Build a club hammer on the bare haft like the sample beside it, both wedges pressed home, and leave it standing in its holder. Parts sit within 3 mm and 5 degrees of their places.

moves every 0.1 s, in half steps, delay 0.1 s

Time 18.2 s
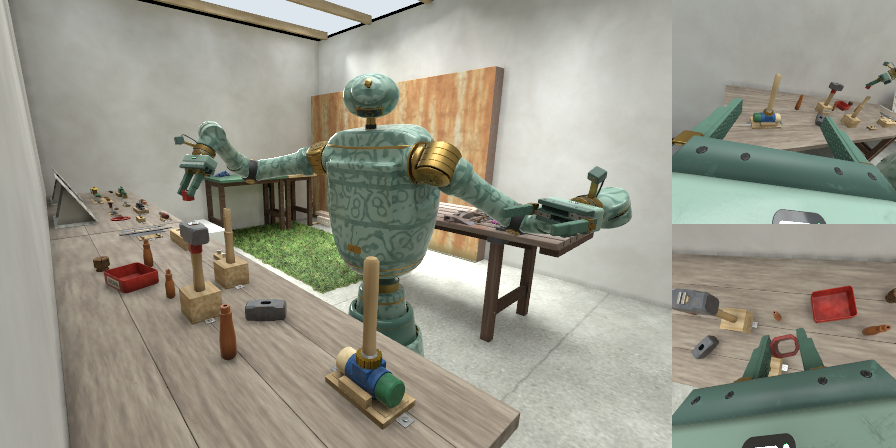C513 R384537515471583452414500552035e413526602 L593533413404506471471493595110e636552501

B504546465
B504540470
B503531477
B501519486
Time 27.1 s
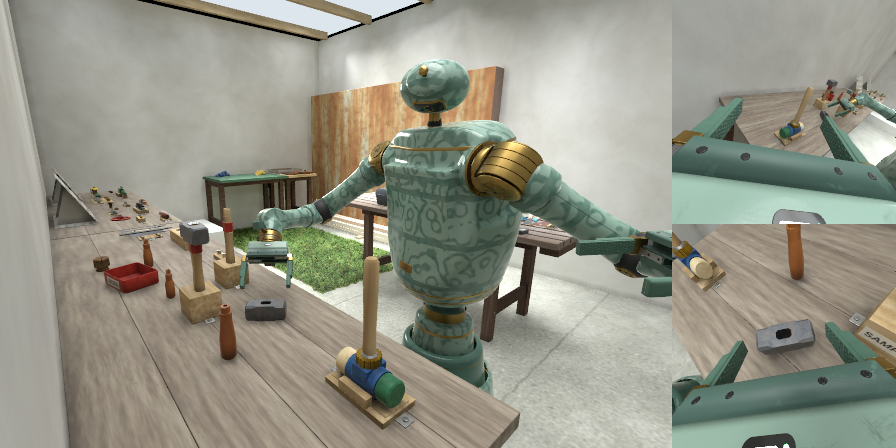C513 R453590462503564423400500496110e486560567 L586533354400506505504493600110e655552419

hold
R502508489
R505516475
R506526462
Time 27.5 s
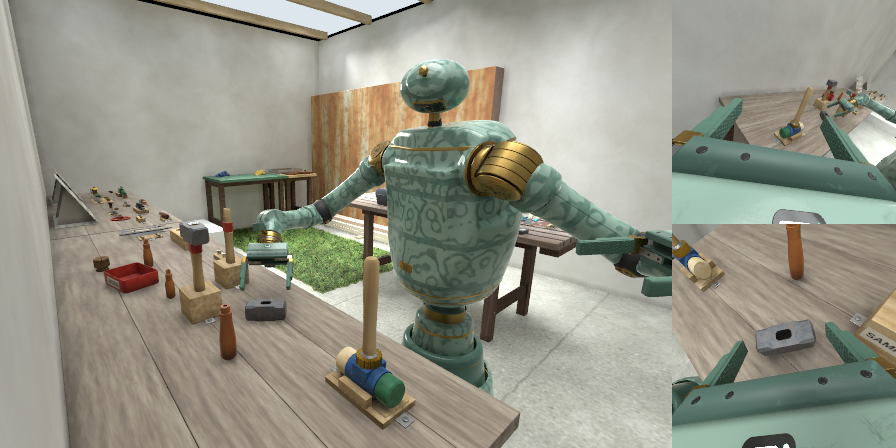C513 R453592461503564423400500496110e486560567 L586533354400506505504493600110e655552419

R506534458
R505540463
R504540473
R502536482500500500500
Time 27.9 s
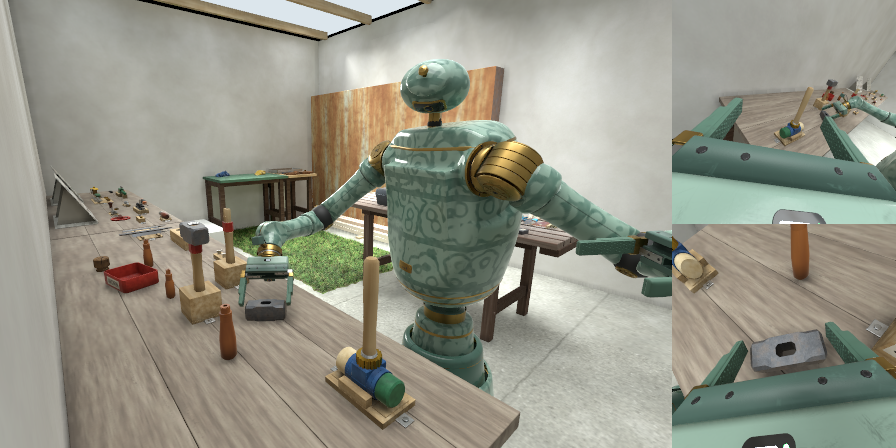C513 R454601452503564423400500496110e487565557 L586533354400506505504493600110e655552419

R502528489
R501516494
hold
R501500502
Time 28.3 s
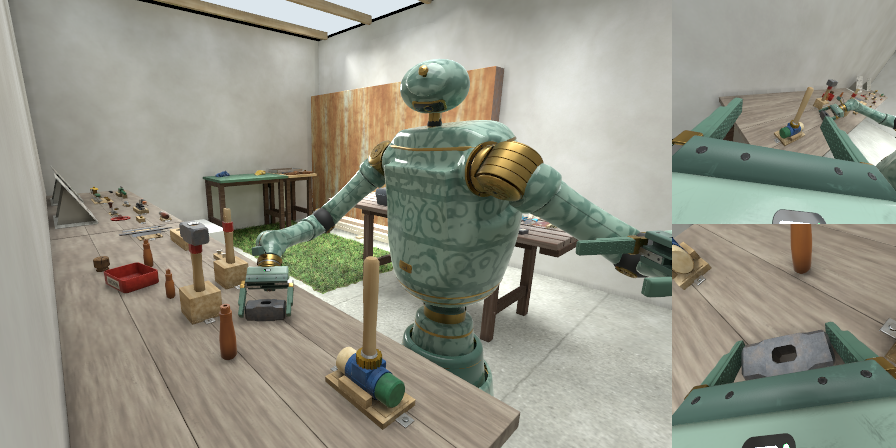C513 R455605450503564423400500496110e488566555 L586533354400506505504493600110e655552419

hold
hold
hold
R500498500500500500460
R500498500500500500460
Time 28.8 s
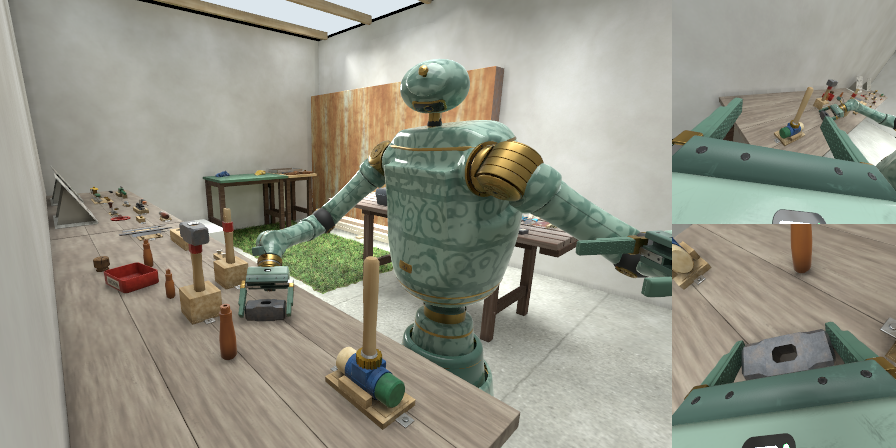C513 R455605450503564423400500496109e488566555 L586533354400506505504493600110e655552419

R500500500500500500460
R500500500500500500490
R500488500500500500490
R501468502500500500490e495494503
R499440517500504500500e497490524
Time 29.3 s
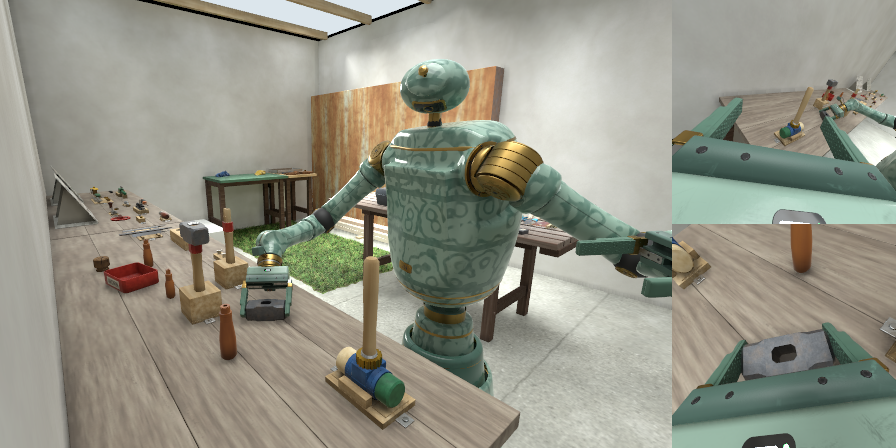C513 R455603450504565424400501496102e488566556 L585534354400506505504493600110e655552419

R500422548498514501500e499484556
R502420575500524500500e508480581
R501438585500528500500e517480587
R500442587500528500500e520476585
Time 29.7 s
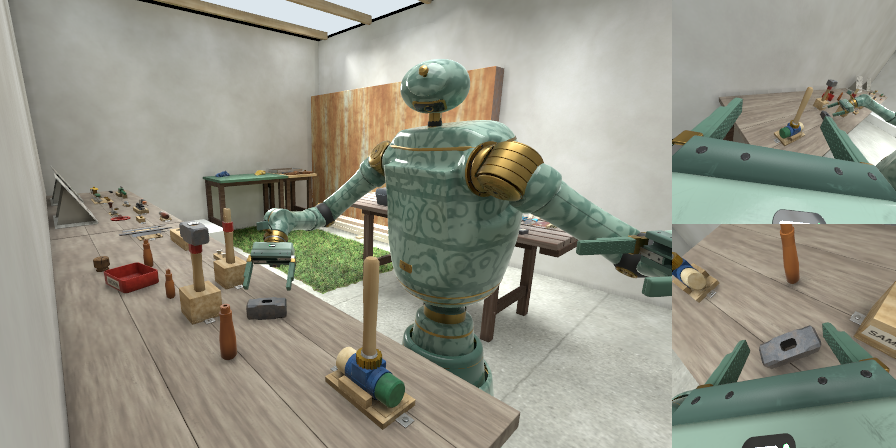C513 R455587464491564424401500511094e489562571 L586533354400506505505493600110e655552419

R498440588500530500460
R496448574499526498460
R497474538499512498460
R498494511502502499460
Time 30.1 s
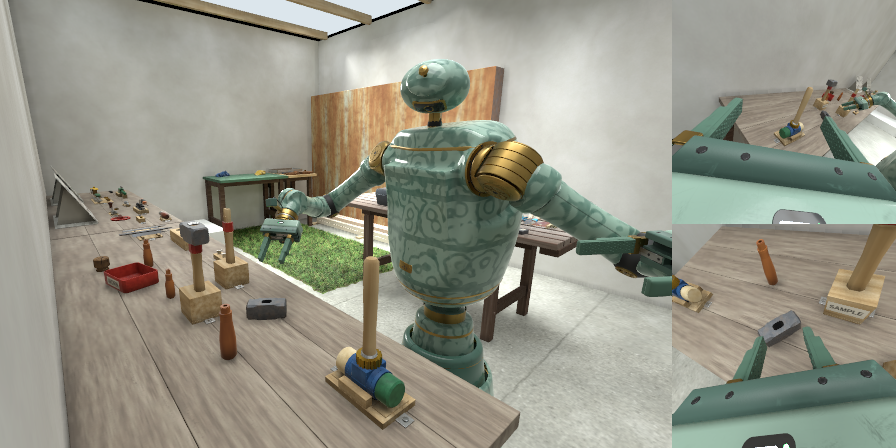C513 R454577478478563426404500528037e493557583 L586533354400506505505493600110e655552419

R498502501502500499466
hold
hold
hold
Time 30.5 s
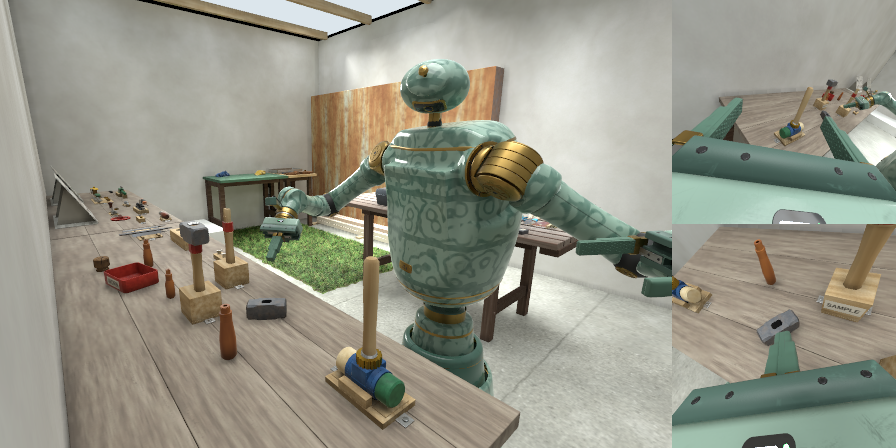C513 R454577478479564426404500528000e493556584 L586533354400506505504493600110e655552419

R501504494500494500540
R499508488500488500540
R500514481500480500540
R501520476500472500540
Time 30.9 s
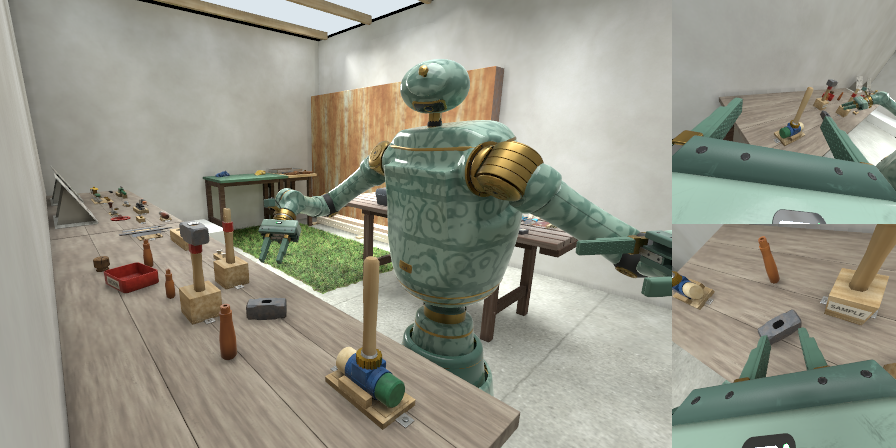C513 R454579476485564425402500519055e491557582 L586533354400506505504493600110e655552419

R500526474500468500540
R498526472500468500530
R500528471500472500500
R503530472501478502500
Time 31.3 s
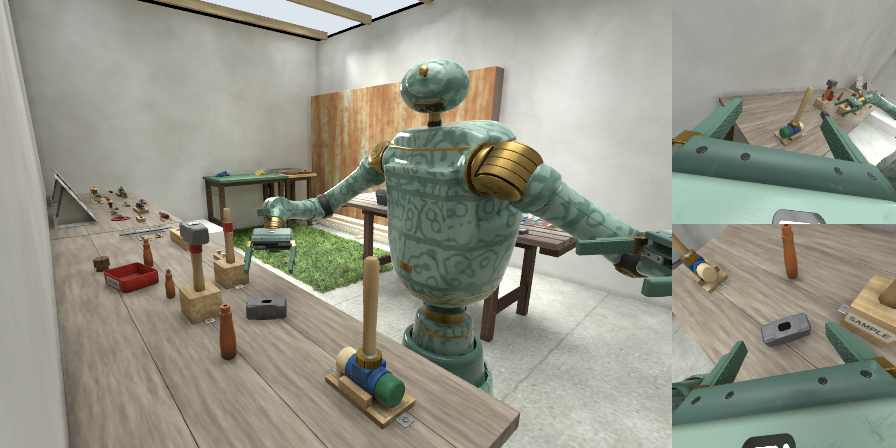C513 R454585470503564423400501496110e487557574 L586533354400506505504493600110e655552419

R501532476501486502500
R500528481
R501516490
hold
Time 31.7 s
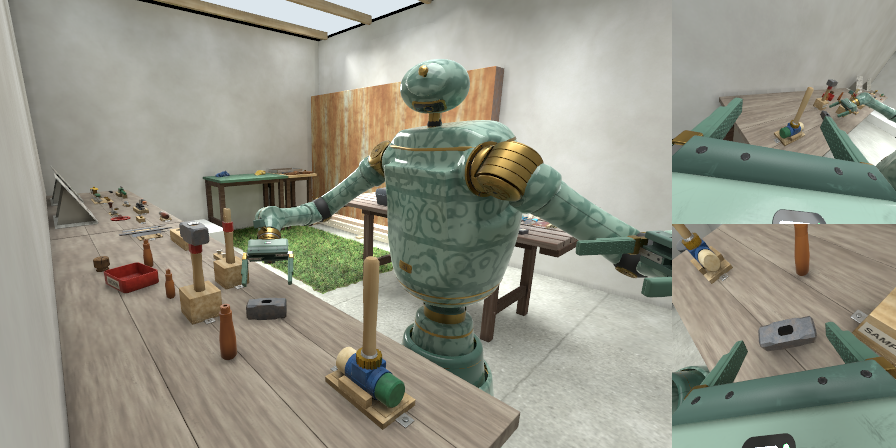C513 R454590466508565424401500490110e486559570 L586533354400506505504493600110e655552419

hold
hold
R501506487
R503516472
R506526458
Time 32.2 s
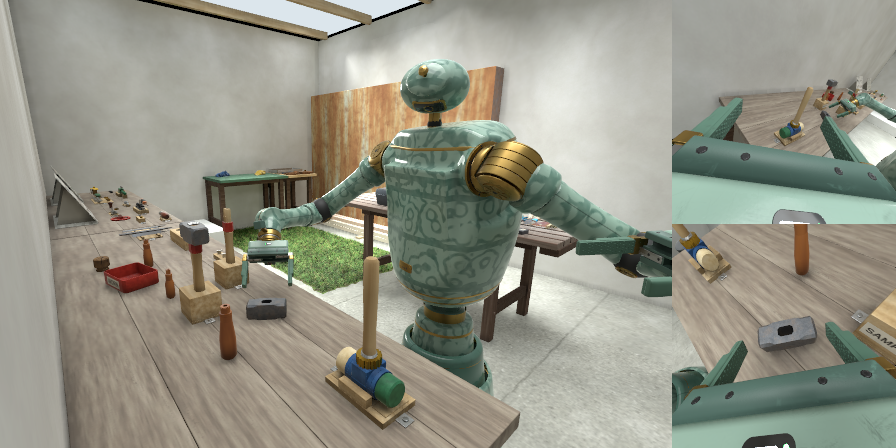C513 R454591465507565424400500490110e486559568 L586533354400506505504493600110e655552419

R507532452
R504538459
R505540471
R502536482
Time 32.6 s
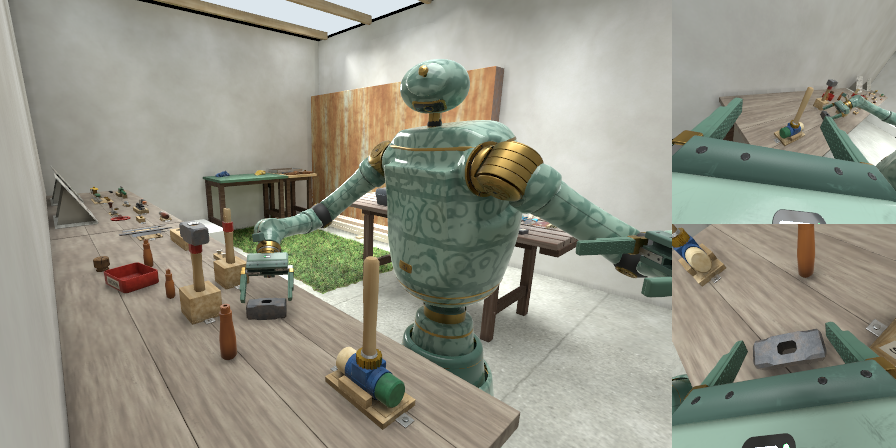C513 R455599455508565424400500490110e487564558 L586533354400506505504493600110e655552419

R499530488
R501516494
hold
hold
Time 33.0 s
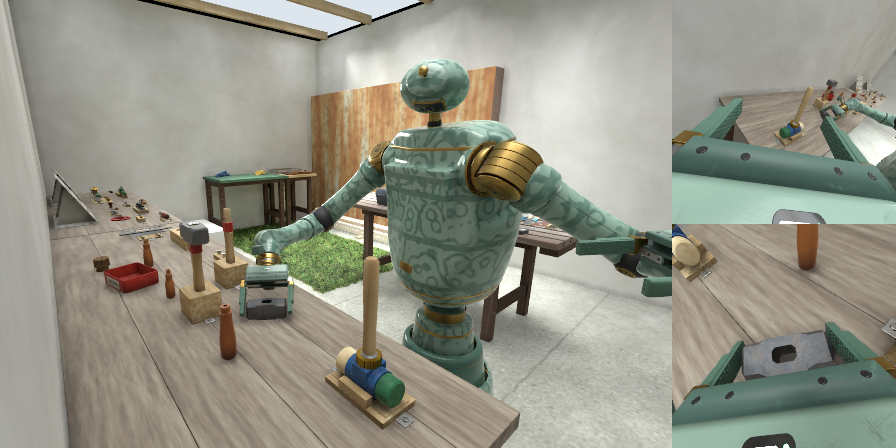C513 R455604452508565424400500490110e487565556 L586533354400506505504493600110e655552419

R500500500
R500500500
R500498500500500500460
R500498500500500500460
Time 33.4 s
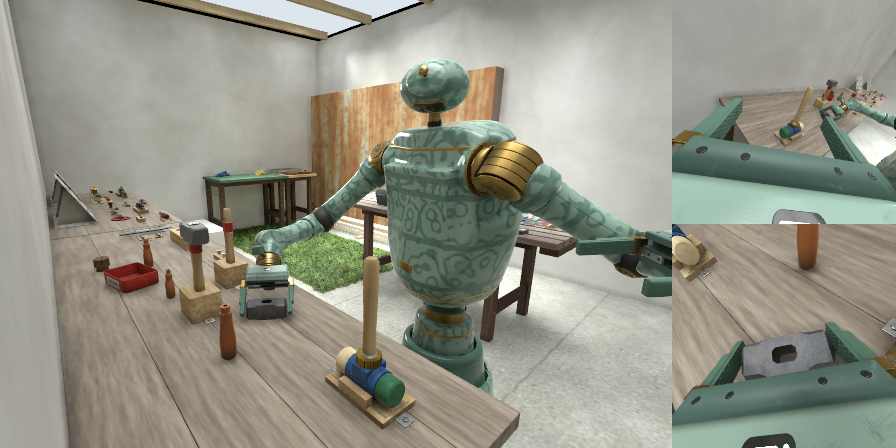C513 R455605452507565424400500490110e487565556 L586533354400506505504493600110e655552419

R500498500500500500460
R500498500498500501490
R500498500500500500490
R500500500500500500490
R500496500
R501478502
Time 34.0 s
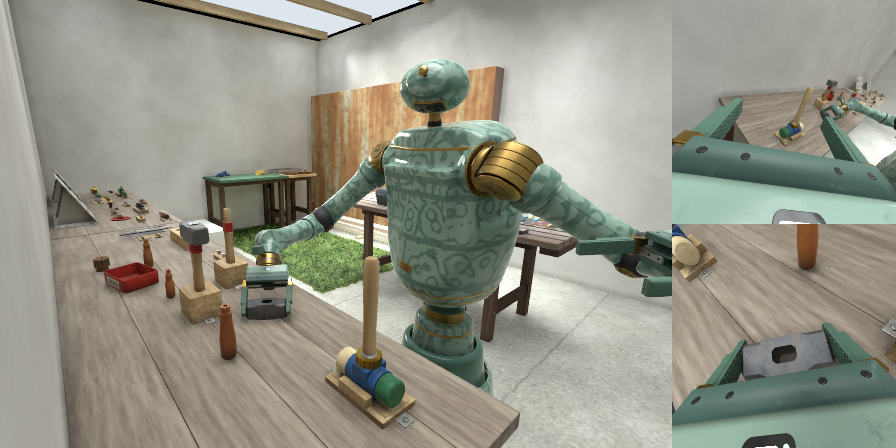C513 R455605452507565424400500490102e487565556 L586533354400506505504493600110e655552419

R502456506500502500500
R498430530498510501500
R499416560498520501500
R501418581498528501500e517482584
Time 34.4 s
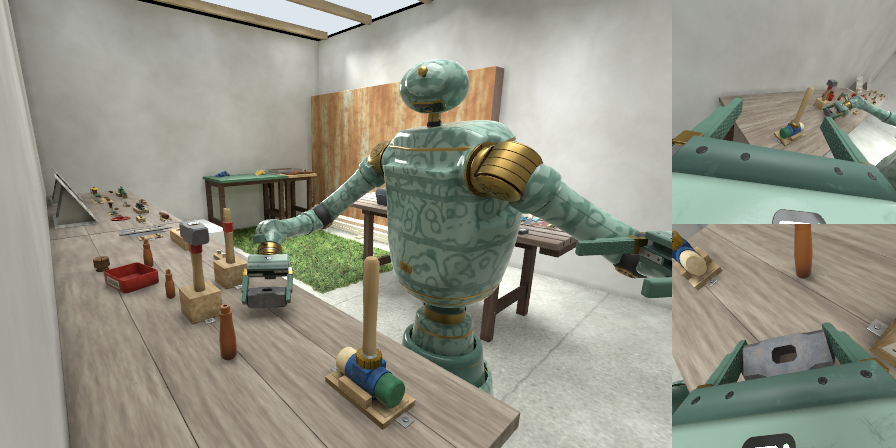C513 R455595457503565424400500496102e486563560 L586534354400506505504493600110e655552419

R501424585498530501500e525482584
R499430585499530498500e524474583
R496430584499530498500e520464578
R488428583498532501500e519458572
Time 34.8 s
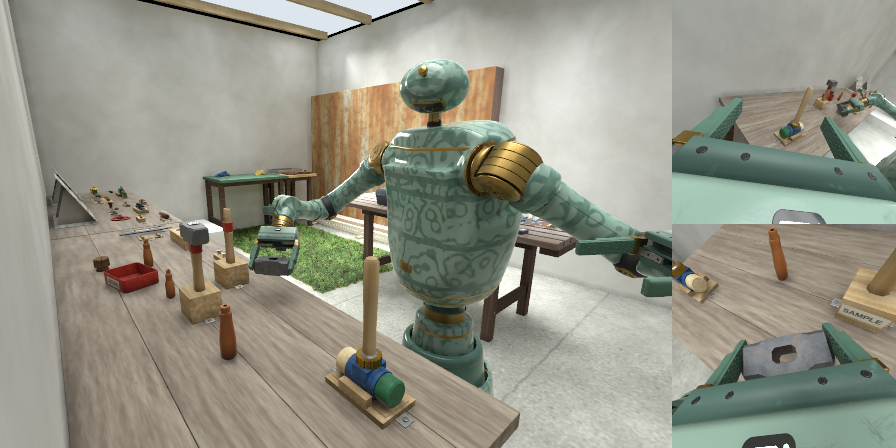C513 R455578477484564425402500521102e492557583 L586533354400506505505493600110e655552419

R478424582498532501500
R468424579500530500500
R459424575501530502500
R451422571499532503500
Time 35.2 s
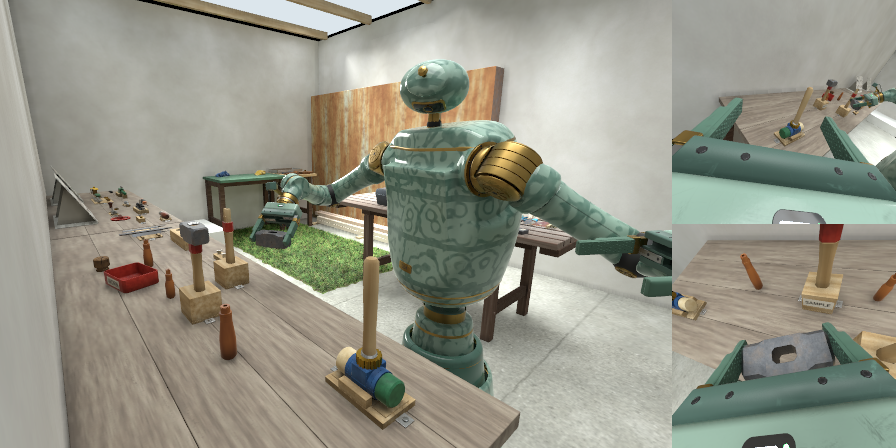C513 R448564494467564431410500543102e496546596 L586533354400506505505493600110e655552419

R448422570498532501500
R444422568500532500500
R440422566501532502500
R438422562499532503500
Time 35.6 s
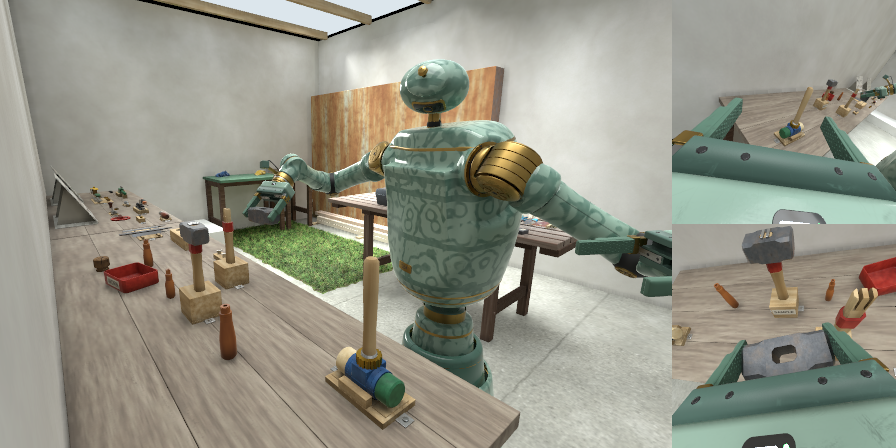C513 R437549508452564440422500563102e496536601 L586533354400506505504493600110e655552419

R442426560498532501500
R451438549498526501500
R466454532501516502500
R482474517501508502500
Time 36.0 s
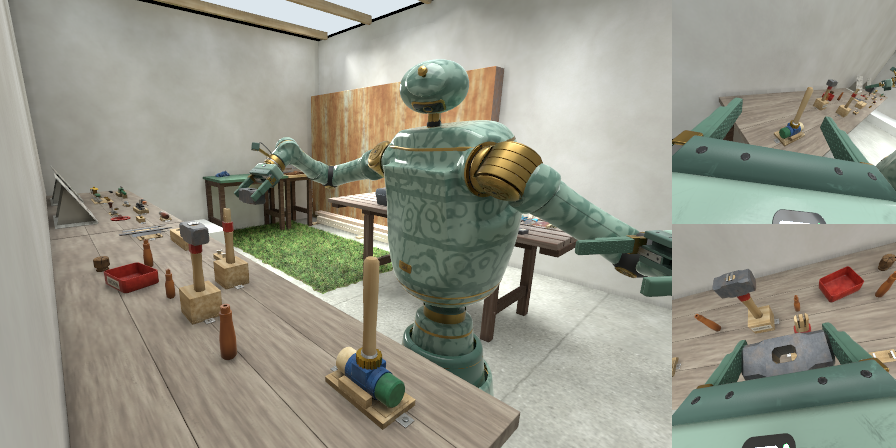C513 R426537518442564450435500576102e494530602 L586533354400506505504493600110e655552419

hold
hold
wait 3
R504490502
R506490501
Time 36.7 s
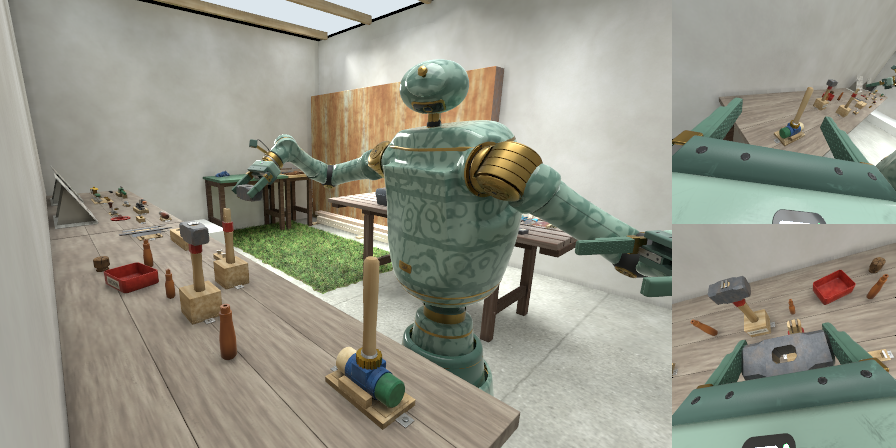C513 R425537519441563450436500577102e494530602 L586533354400506505504493600110e655552419

hold
hold
hold
R484496491
R463498481
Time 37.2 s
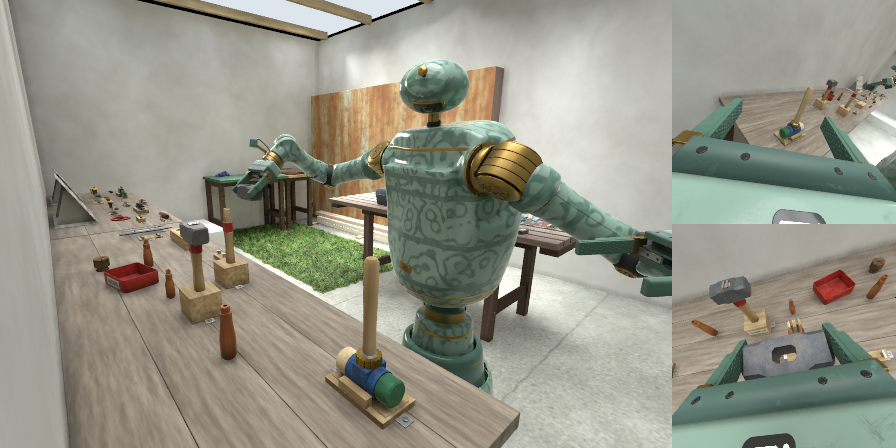C513 R425536519441563450436500577102e494530602 L586533354400506505504493600110e655552419

R444502470
R437506467
R451508473
R470510484
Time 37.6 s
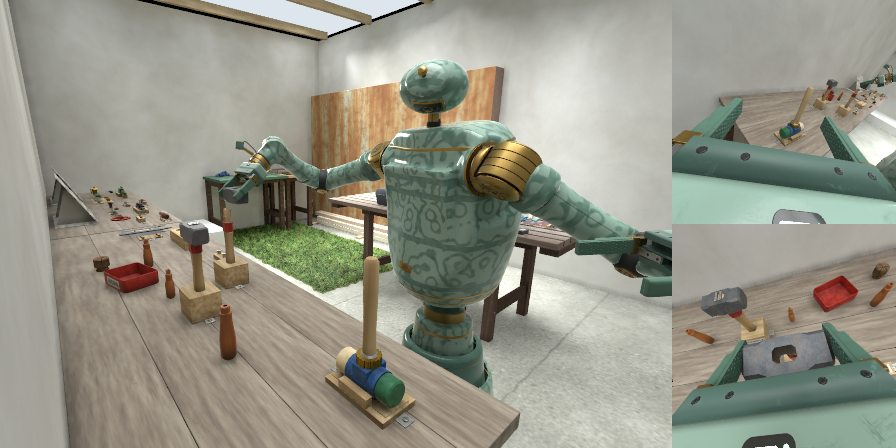C513 R412539512441564450436500577102e484536590 L585533354400506505504493600110e655552419

R488502493
R500496500
hold
R504492502500498500500
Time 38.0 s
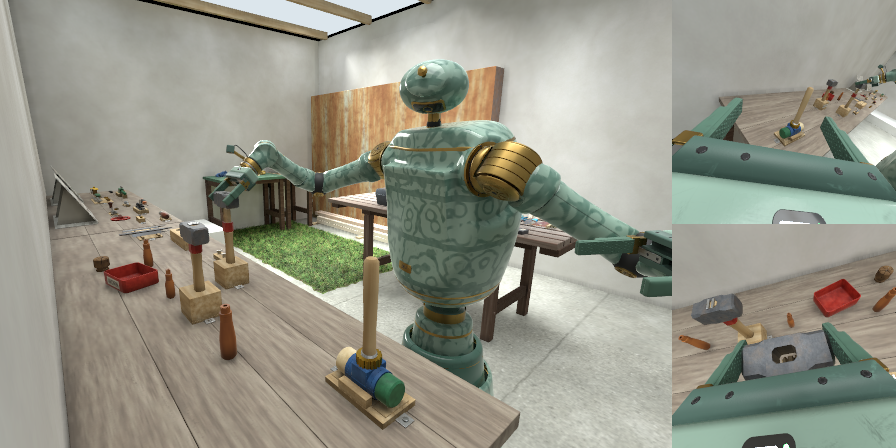C513 R409541511441563451436500577102e483537588 L586533354400506505504493600110e655552419

R504492502
R504492502500500500500
hold
R504496502
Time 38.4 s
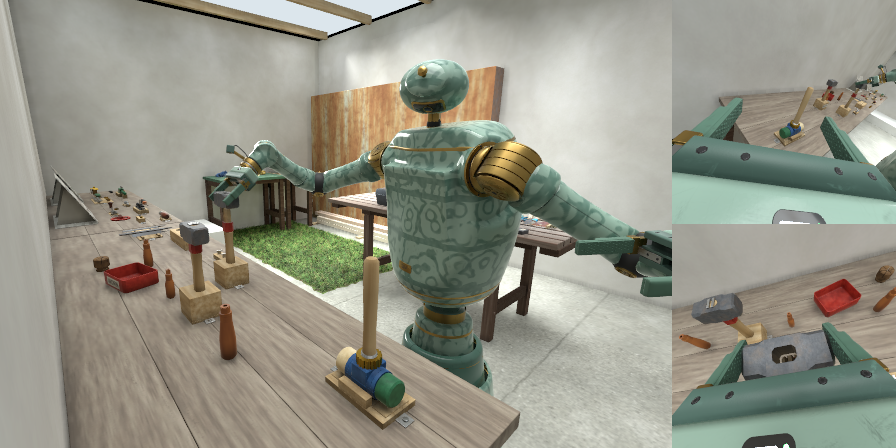C513 R409541511441563450435500576102e484537588 L586533354400506505504493600110e655552419

R502500503
R502502503
R504502502
R504504502
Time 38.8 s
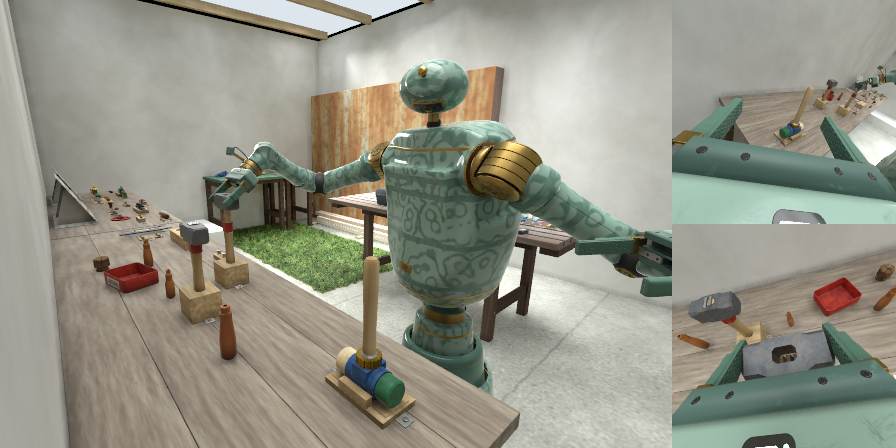C513 R409543511441563450435500576102e484537589 L586533354400506505504493600110e655552419

R504504502
R503500501
hold
hold
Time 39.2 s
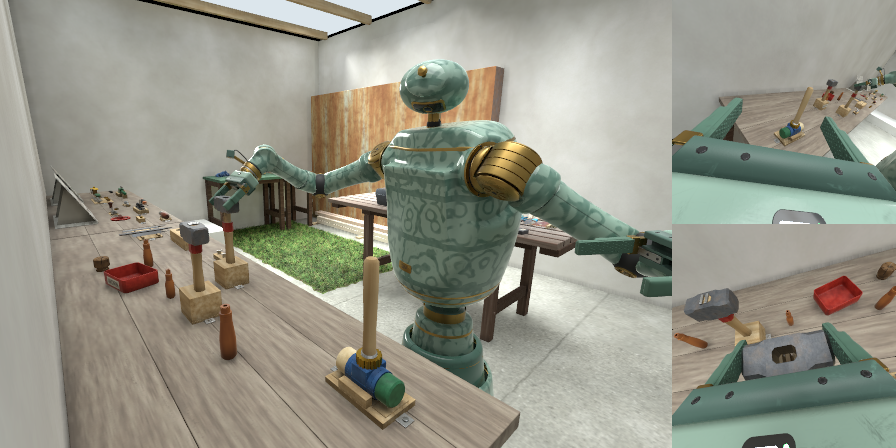C513 R409545511441563450435500576102e485538589 L586533354400506505504493600110e655552419

R506492501
R506496501
R504512502
R504528502
R503532501
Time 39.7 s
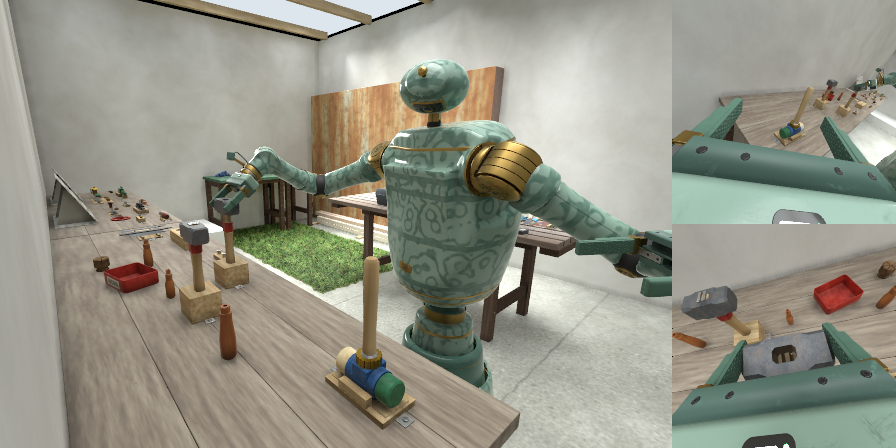C513 R409549511441563450435500576102e486540589 L586533354400506505504493600110e655552419

R503526501
R504520499
R504514499
R504510499
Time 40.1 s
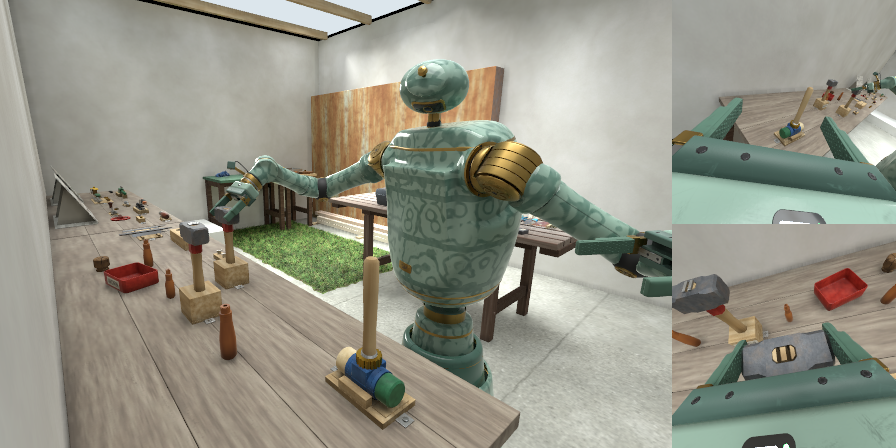C513 R409553511441563450435499576102e487542589 L586533354400506505505493600110e655552419

hold
hold
R501496502500500500500
hold
hold
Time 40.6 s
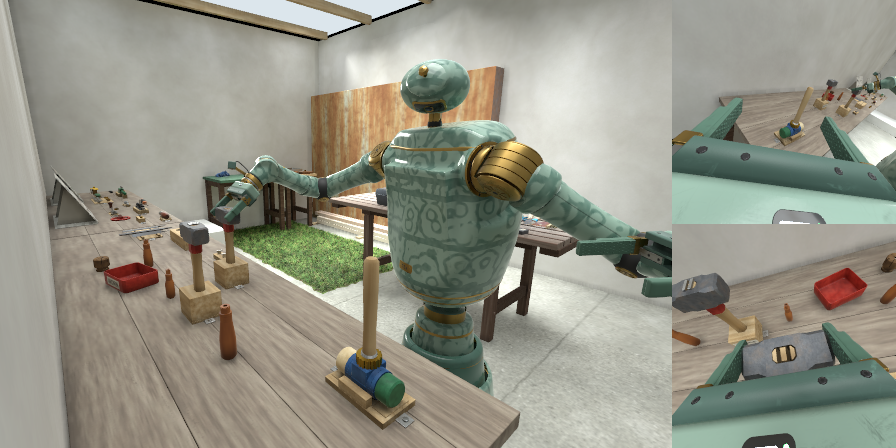C513 R409553511441563450435499576102e487542590 L586534354400506505504493600110e655553419

hold
hold
hold
R503494501
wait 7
R503494501500500500510
R503498501
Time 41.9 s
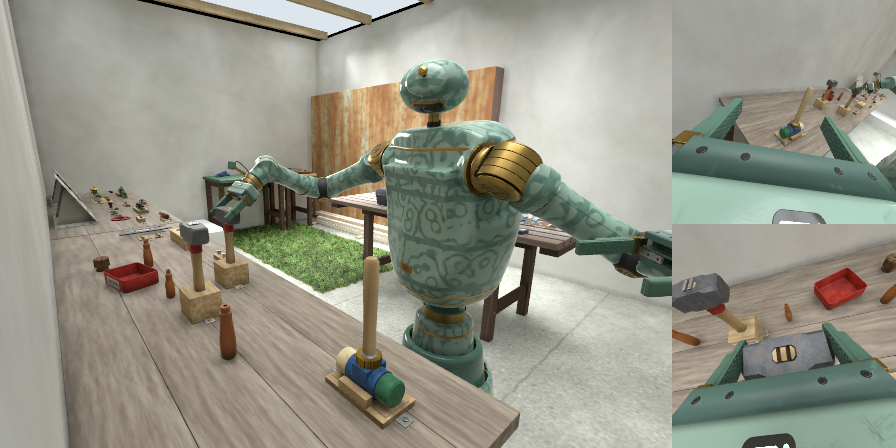C513 R409553511441563450435499576102e487542590 L586533354400506505504493600110e655552419

hold
hold
hold
R505496504
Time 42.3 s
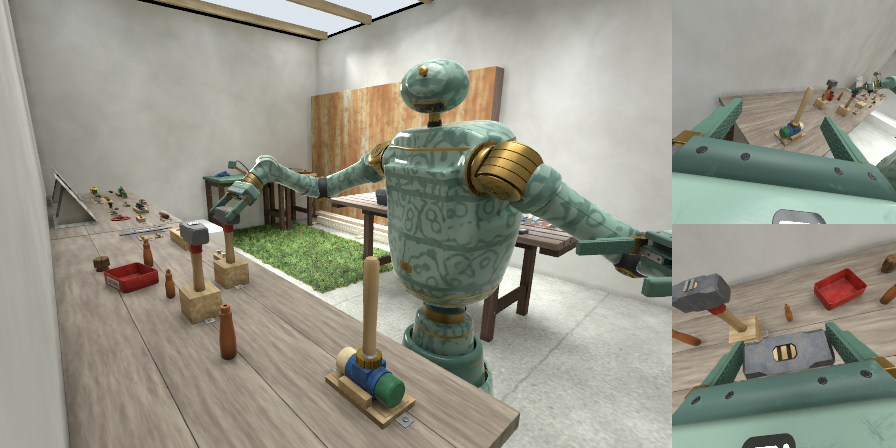C513 R410553511441563450435499576110e487542590 L586533354400506505504493600110e655552419

R514484510
R525462527
R533440546499500498500
R521450565
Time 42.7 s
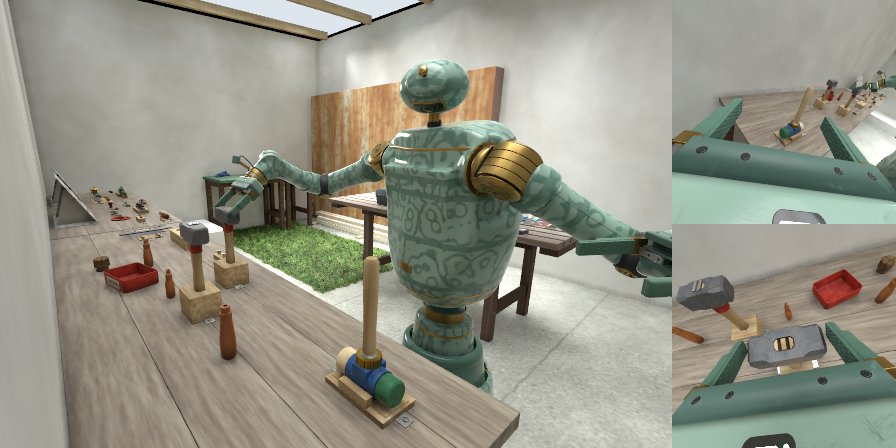C513 R413547515440563450436499577110e489539593 L586534354400506505504493600110e655552419

R499484585500500500500
R478514596498500501500
R469530598
R466540594499502503500
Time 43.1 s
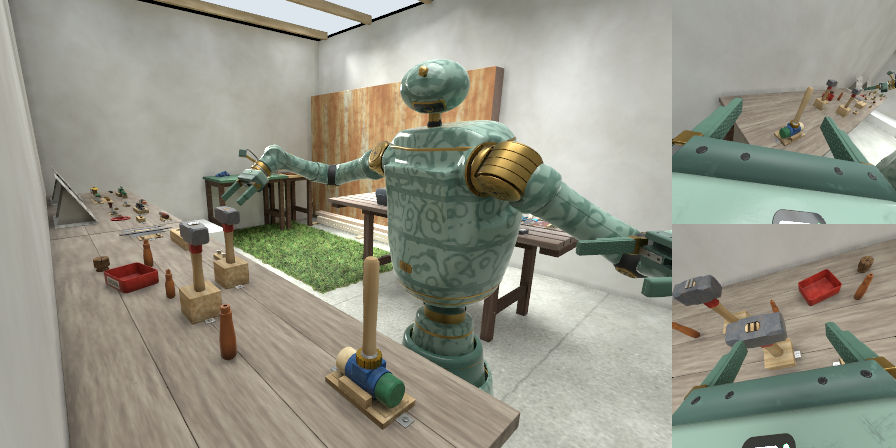C513 R412545533441563450435500576110e497530605 L586533354400506505505493600110e655552419

R469548590498502504460e532492522
R470556585498502501460e525512512
R470564582498502501460
R471568576499500503460
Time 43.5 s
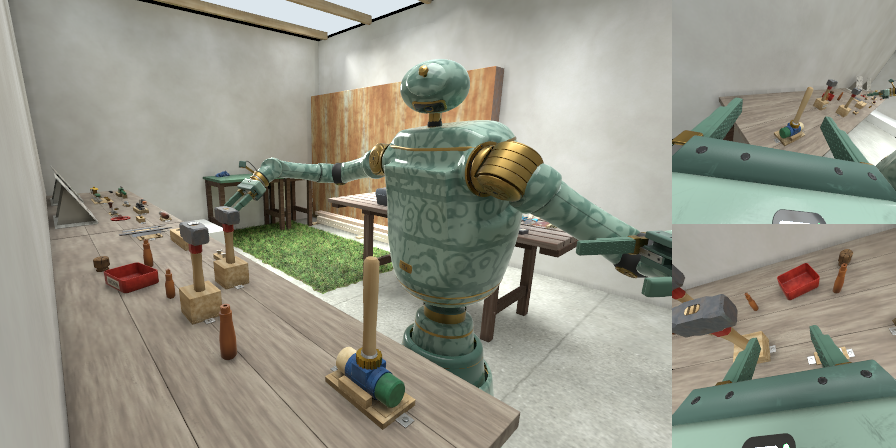C513 R405557552439561449436500577070e504528610 L586534354400506505504493600110e655552419

R475572574499500503468
R475576571
R474578570499502503500
R474578565
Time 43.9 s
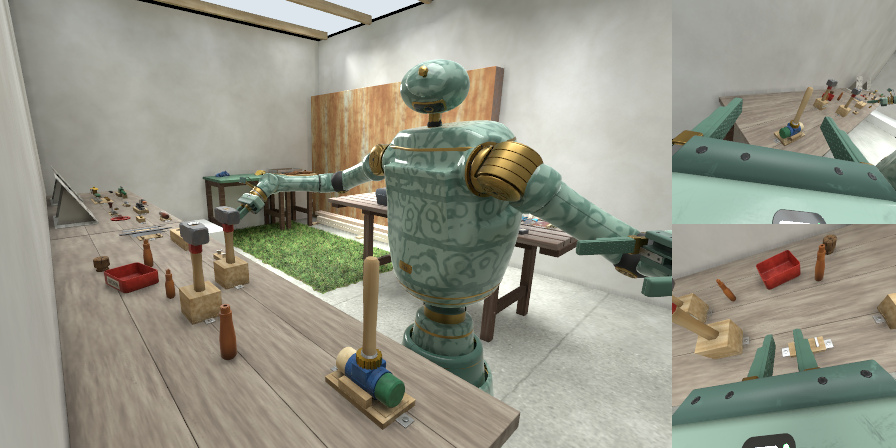C513 R399575571438559448436500577026e505539606 L586533354400506505505493600110e655553419

R473578561
R475568538
R478552510500500500500
R485532496
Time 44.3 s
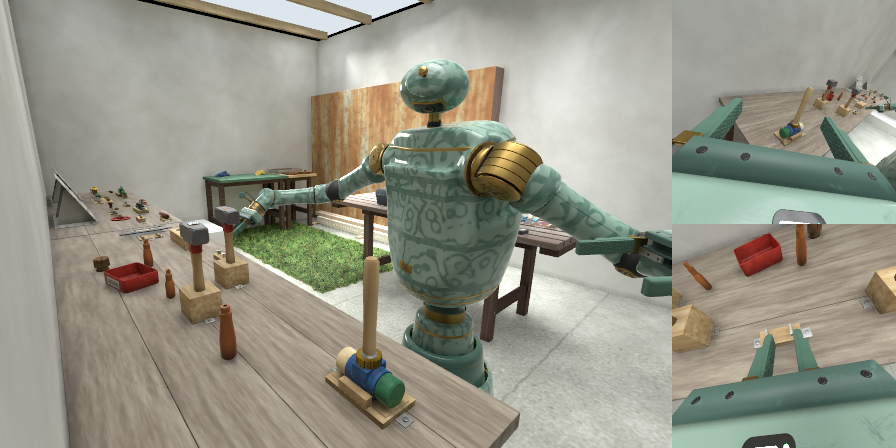C513 R395588579438559448436500577026e501545600 L586533354400506505505493600110e655553419

hold
hold
R499498498
R484504491
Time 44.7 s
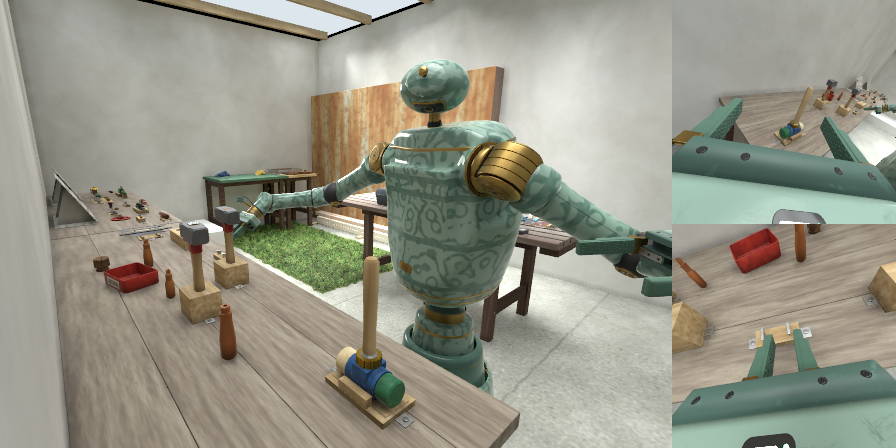C513 R393591579438559448436500577026e498547597 L586533354400506505505493600110e655553419

R471510481
R463522477500498500500
R462532475
R472536480
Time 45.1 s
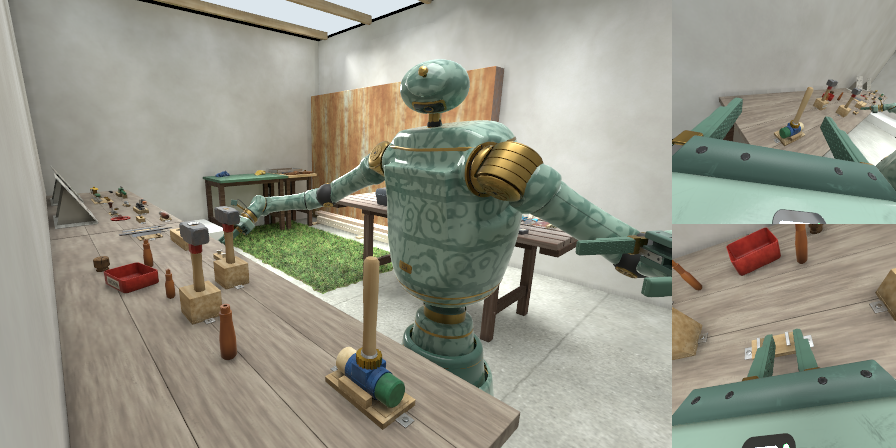C513 R387595575438559448435501576026e492548590 L586533354400506505504493600110e655553419

R485532488
R494520494
hold
hold
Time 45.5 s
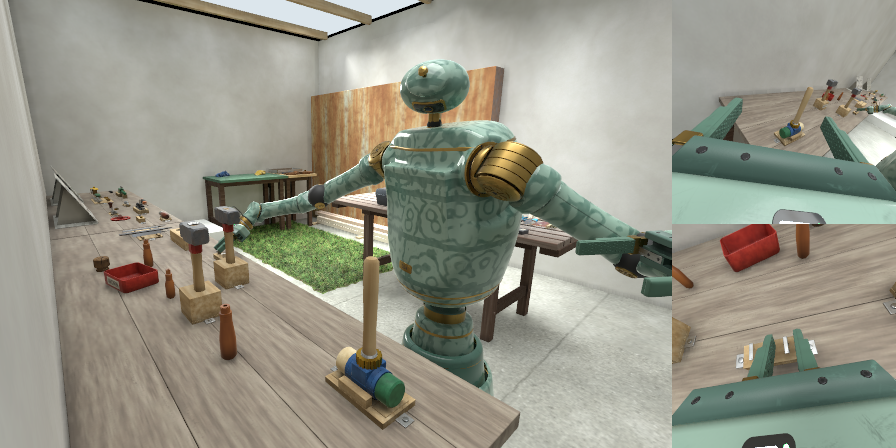C513 R384600572438559448435500576026e484547581 L586533354400506505504493600110e655553419

hold
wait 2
R499500503
hold
hold
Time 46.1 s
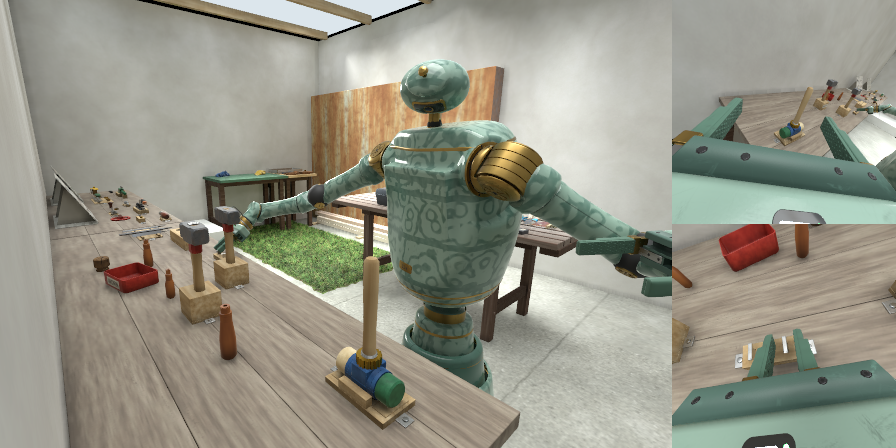C513 R384601573438559448436500576026e484547581 L586533354400506505504493600110e655553419

hold
hold
R503498501501500502474
hold
R501498502
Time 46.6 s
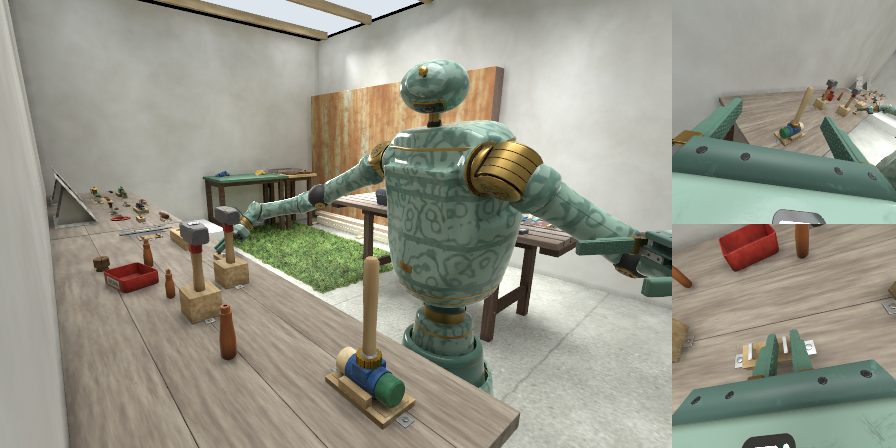C513 R384601573438559448436499576005e485548582 L586533354400506505504493600110e655553419

hold
R500496500
R500478500
R503456501
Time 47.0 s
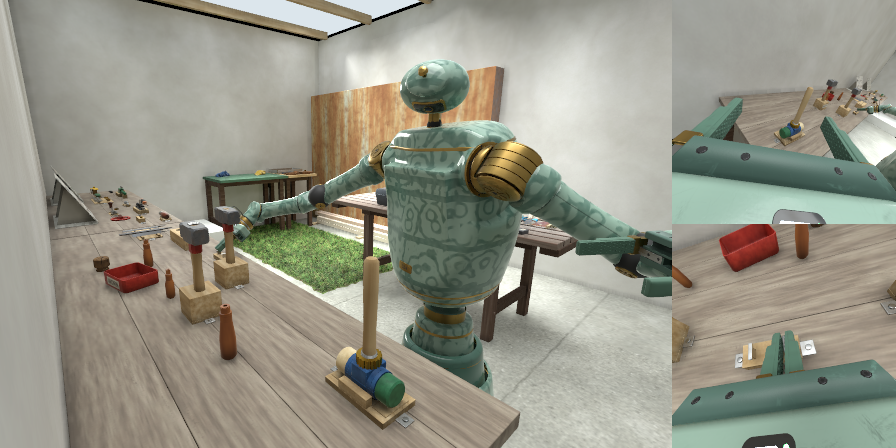C513 R384599573438559448436499576005e485548583 L586533354400506505504493600110e655553419

R510432493
R518414481
R529408464497500499500e543484558
R537412451
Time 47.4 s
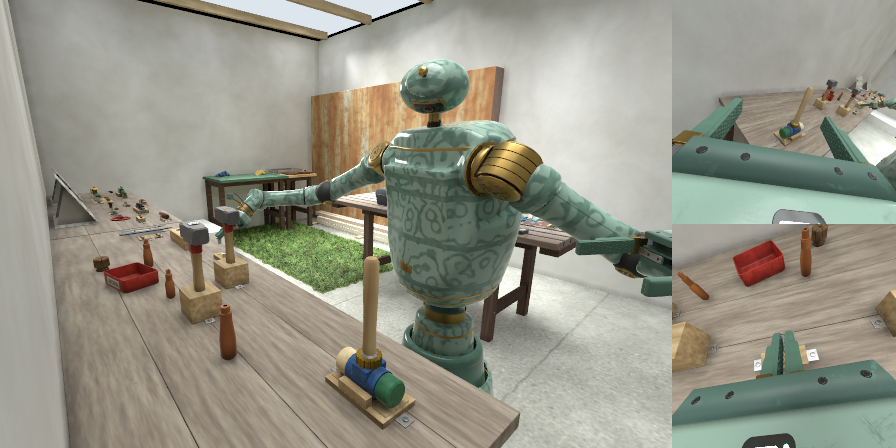C513 R386584570438559449436499577005e491546592 L586533354400506505505493600110e655553419

R541416446
R542414448500498500500
R542416448
R541416449
